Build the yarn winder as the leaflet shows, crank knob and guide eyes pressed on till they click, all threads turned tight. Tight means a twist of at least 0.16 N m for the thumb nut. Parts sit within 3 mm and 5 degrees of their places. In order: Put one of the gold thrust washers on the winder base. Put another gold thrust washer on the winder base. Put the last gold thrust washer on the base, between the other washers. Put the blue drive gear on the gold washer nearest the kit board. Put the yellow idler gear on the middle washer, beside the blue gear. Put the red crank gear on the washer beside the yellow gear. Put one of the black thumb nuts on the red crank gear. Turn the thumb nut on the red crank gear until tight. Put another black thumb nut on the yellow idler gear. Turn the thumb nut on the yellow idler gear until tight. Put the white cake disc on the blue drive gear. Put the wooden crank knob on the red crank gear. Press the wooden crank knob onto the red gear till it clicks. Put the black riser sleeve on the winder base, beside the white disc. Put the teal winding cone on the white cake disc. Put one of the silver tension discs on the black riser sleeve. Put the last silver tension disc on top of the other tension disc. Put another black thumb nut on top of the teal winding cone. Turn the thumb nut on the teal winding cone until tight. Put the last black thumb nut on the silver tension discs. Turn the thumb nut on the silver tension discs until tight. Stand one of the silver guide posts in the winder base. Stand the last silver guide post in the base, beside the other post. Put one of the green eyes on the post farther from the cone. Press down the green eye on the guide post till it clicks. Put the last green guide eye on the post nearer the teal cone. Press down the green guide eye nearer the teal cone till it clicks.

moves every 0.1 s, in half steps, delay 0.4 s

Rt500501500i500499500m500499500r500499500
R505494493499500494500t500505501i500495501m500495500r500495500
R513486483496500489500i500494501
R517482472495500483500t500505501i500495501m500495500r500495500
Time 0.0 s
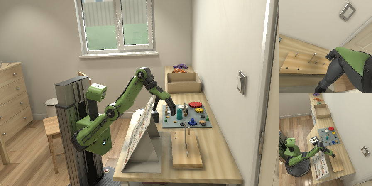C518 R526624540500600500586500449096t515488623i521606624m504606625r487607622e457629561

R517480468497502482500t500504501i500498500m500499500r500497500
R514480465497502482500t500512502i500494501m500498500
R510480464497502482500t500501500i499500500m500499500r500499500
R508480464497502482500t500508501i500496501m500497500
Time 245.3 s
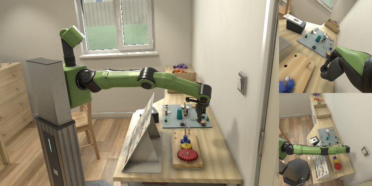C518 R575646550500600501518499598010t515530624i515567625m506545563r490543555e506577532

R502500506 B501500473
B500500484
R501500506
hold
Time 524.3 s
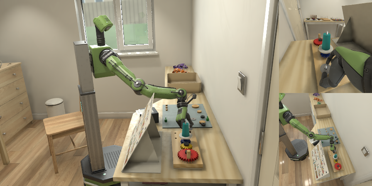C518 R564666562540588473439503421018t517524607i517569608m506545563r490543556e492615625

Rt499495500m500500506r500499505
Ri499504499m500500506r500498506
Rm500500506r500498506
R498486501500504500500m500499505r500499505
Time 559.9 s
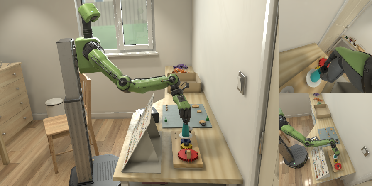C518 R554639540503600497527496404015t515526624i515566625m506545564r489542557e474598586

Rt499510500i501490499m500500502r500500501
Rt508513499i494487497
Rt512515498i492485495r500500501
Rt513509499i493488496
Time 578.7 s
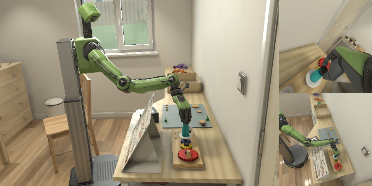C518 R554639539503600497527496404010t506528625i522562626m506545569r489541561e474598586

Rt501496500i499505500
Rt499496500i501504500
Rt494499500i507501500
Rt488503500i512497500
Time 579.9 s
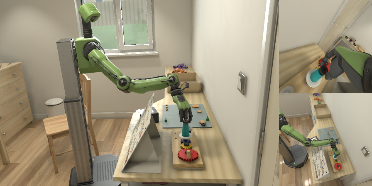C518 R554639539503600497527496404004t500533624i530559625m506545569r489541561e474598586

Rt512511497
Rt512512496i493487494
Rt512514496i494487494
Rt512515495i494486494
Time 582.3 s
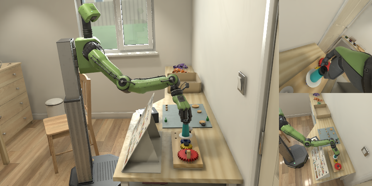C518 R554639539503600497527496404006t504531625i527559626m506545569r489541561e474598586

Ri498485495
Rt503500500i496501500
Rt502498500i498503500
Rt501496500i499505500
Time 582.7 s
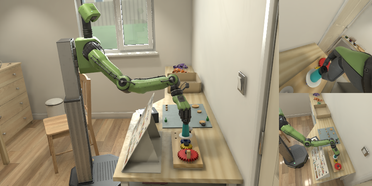C518 R554639539503600497527496404012t511528625i520563625m506545569r489541561e474598586

Rt498497500i502503500
Rt492499500i508501500
Rt486504500i513496500
Rt486508500i514493500
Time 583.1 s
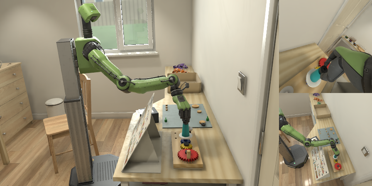C518 R554639539503600497527496404016t515525625i515566625m506545569r489541561e474598586

Rt492509499i508492499
Rt501511499i499490498
Rt509513498i493486496
Rt512514498i492485495
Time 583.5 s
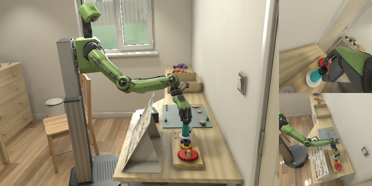C518 R554639539503600497527496404016t504525625i526566626m506545569r489541561e474598586

Rt513509499i494489496
Ri493489496
Rt513509498
Rt513510497i492489495
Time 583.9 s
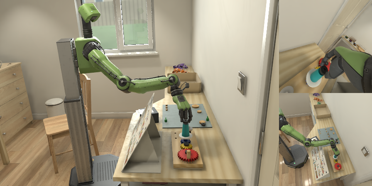C518 R554639539503600497527496404003t501534624i529558625m506545569r489541561e474598586

Rt514512496
Ri494487494
Rt512515496i495486495
Rt511516495
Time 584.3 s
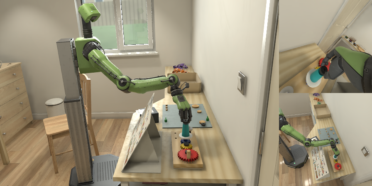C518 R554639539503600497527496404006t504531625i527560626m506545569r489541561e474598586

Rt510517495i498485495
Rt503499499i498502499
Rt502496500i499504500
R501500502t500497500i501504500
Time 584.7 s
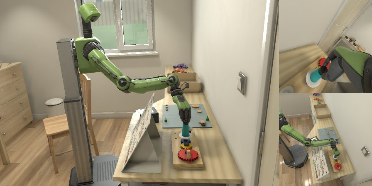C518 R554639539503600497527496404012t511527625i518563626m506545569r489541561e474598586

Rt494499500i505502500
Rt488502500i511498500
Rt485506500i514494500
Rt489508500i511492500
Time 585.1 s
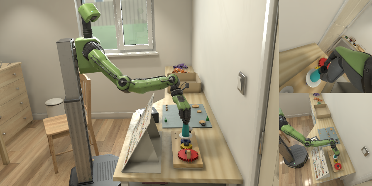C518 R554639539503600497527496404017t515524625i515566625m506545569r489541561e474598586

Rt497510500i503491499
Rt506513499i495488497
Rt512515498i492486495
Rt514510499i493488496
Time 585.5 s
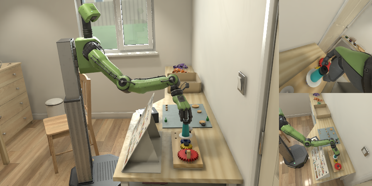C518 R554639540503600497527496404011t500528625i531562626m506545569r489541561e474598586

Rt513509499
Rt513509498i493488495
Rt513510497
Rt513511496i492488494
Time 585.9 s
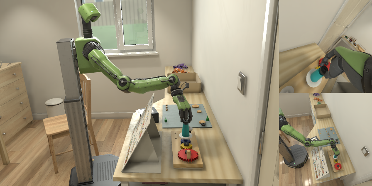C518 R554639540503600497527496404003t501533625i529558625m506545569r489541561e474598586

Rt514513496i493488494
Rt514514496i493487495
Ri495486495
Rt511517495
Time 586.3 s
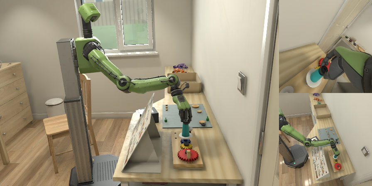C518 R554639539503600497527496404008t504530625i526560626m506545569r489541561e474598586

Rt504500499i498500499
Rt502497499i500503499
Rt500497500i500504500
Rt497498500i503502500
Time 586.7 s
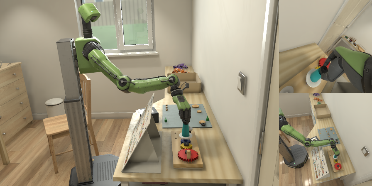C518 R554639539503600497527496404013t512527625i516564626m506545569r489541561e474598586

Rt491501500i509499500
Rt486505500i514495500
Rt486508500i513493500
Rt493509500i506492500
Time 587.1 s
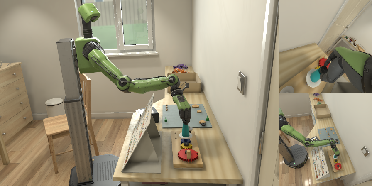C518 R554639540503600497527496404018t515523624i516568625m506545569r489541561e474598586

Rt503511499i498489498
Rt510514498i492486496
Rt512514498i492485495
Rt513509499i493489496
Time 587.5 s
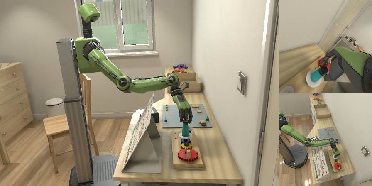C518 R554639540503600497527496404011t499528625i531562625m506545569r489541561e474598586

Rt514509499
Rt514510498i493489495
Rt513511497i493488494
Rt513513496i493487494
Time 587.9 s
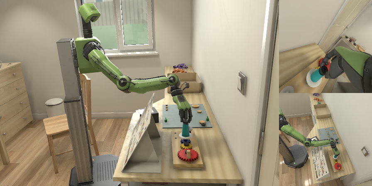C518 R554639540503600497527496404003t501534624i529558625m506545569r489541561e474598586

Rt512514495i493487494
R498500501t512515495
Ri497485495
hold
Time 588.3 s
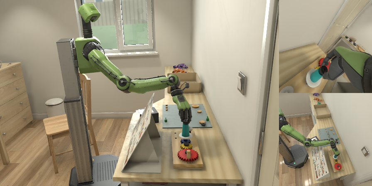C518 R554639539503600497527496404009t507529625i524562626m506545569r489541561e474598586

Rt500498500i498502500
Rt499495500i499505500
Rt497496500i501504500
Rt493498500i507501500
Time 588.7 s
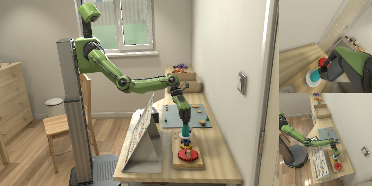C518 R554639539503600497527496404012t516527625i516564625m506545569r489541561e474598586

Rt487503500i512497500
Rt485507500i514494500
Rt490508499i510492499
Rt499510499i502491498
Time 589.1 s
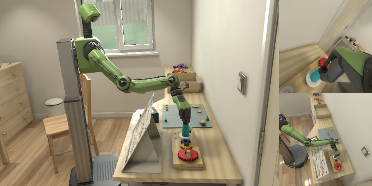C518 R554639540503600497527496404018t514523625i516568625m506545569r489541561e474598586

Rt508513499i494487497
Rt512515499i492485496
Rt512509500i493489497
Rt512508499i493489496
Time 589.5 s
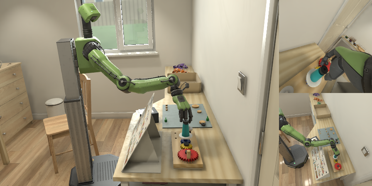C518 R554639540503600497527496404006t499531624i531559625m506545569r489541561e474598586

Rt513509498i493489495
Rt513510497i493488495
Rt513512496i493488494
Rt513513496
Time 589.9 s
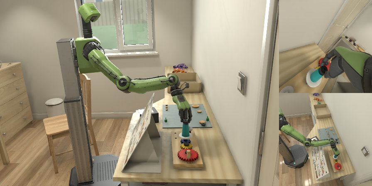C518 R554639539503600497527496404004t503533625i528559626m506545569r489541561e474598586

Rt512514495i495486494
Ri496485495
Rt509516495
Rt502499500i497501500
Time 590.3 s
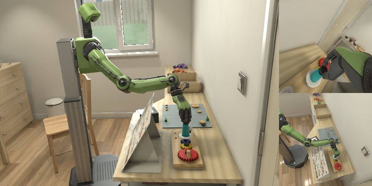C518 R554639539503600497527496404010t508529625i522562626m506545569r489541561e474598586

Rt500496500i499504500
Ri500504500
Rt496498500i505503500
Rt489501500i510499500
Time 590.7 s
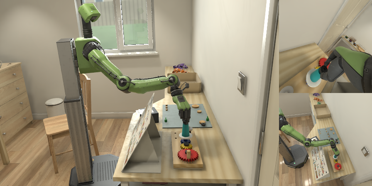C518 R554639539503600497527496404013t515527625i515564625m506545569r489541561e474598586

Rt485505500i514495500
Rt486508499i512493499
Rt495509499i505492499
Rt505512499i497489497
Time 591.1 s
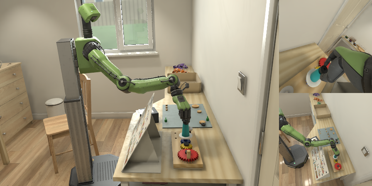C518 R554639539503600497527496404019t513523625i518568626m506545569r489541561e474598586

Rt511515499i492485496
Rt514509500
Rt513509499i494488496
Ri494488495
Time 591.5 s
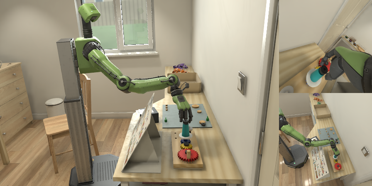C518 R554639539503600497527496404006t499532624i531560625m506545569r489541561e474598586

Rt513510498i493488495
Rt513511497i492488495
Rt514512496i492488494
Rt514513495
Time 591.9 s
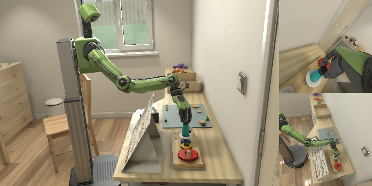C518 R554639539503600497527496404005t503532625i529559625m506545569r489541561e474598586

Rt513515495i495486494
Ri497485495
Rt504500500i496500500
Rt502498500i499503500
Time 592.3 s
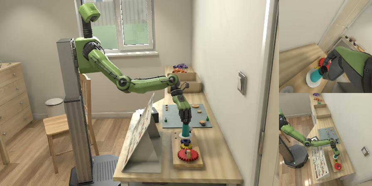C518 R554639539503600497527496404011t509528625i521563625m506545569r489541561e474598586

Rt501496500i500504500
Rt499497500i503503500
Rt492500500i508500500
Rt487504500i513496500
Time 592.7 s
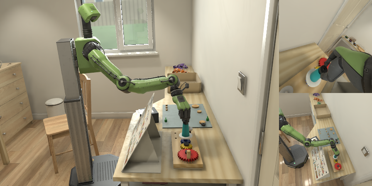C518 R554639539503600497527496404015t514525625i515566626m506545569r489541561e474598586

R500500500t485508500i513493500
Rt492509499i508492499
Rt501511499i500490498
Rt510514498i494486496
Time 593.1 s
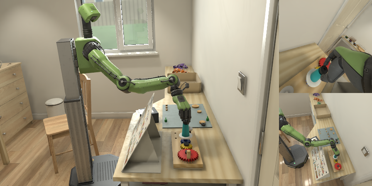C518 R554639540503600497527496404018t509523625i521568626m506545569r489541561e474598586

Rt512514498i492485495
Rt513509499i492488496
Rt513509499
Rt514509498i492488495
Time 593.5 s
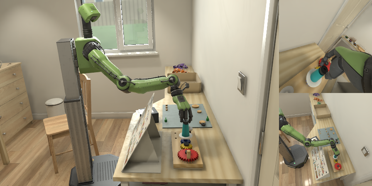C518 R554639539503600497527496404003t500534624i531558625m506545569r489541561e474598586

Rt514511497
Rt513512496i493487494
Rt513514496
Rt512515495i495486494
